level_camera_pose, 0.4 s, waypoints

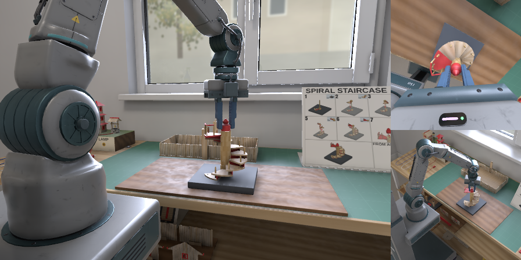R 82 103 691, 0 100 0, 97 0 25, 25. Base. Camera 272, 0 17 99, 100 1 0
R520526423500600500597500525025 B500500500

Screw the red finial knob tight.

R520526423500600500599500515000
